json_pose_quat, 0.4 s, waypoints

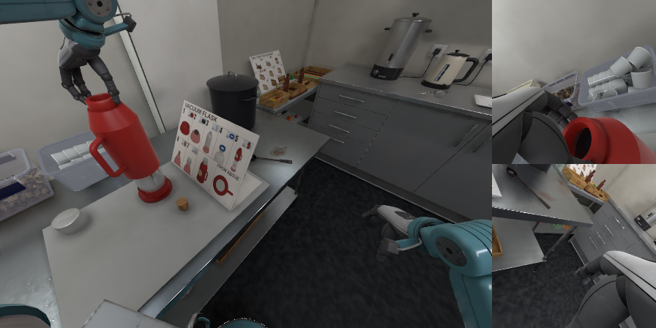R 428 -266 122, 0 0 -100, 100 0 0, 96, tips 15 -12 123, 21 106 124, 4 106 125. L 473 491 402, -1 0 -100, 15 -99 0, 60, tips 16 -9 124, 22 -84 125, 4 -85 125. Base. Head 14 43. Camera 146 21 573, 71 18 -68, 25 -97 0
{"right": {"position": [0.428, -0.266, 0.122], "rotation": [0.000, 0.707, 0.707, 0.000], "gripper": 0.096, "thumb": [0.015, -0.012, 0.123], "index": [0.021, 0.106, 0.124], "middle": [0.004, 0.106, 0.125]}, "left": {"position": [0.473, 0.491, 0.402], "rotation": [0.002, 0.997, 0.075, -0.003], "gripper": 0.060, "thumb": [0.016, -0.009, 0.124], "index": [0.022, -0.084, 0.125], "middle": [0.004, -0.085, 0.125]}, "base": [0.000, 0.000, 0.000], "head": [0.251, 0.752]}

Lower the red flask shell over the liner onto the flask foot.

{"left": {"position": [0.474, 0.491, 0.361], "rotation": [0.000, 0.928, 0.373, 0.000], "gripper": 0.045, "thumb": [0.019, -0.050, 0.114], "index": [0.020, -0.056, 0.120], "middle": [0.005, -0.070, 0.122]}}
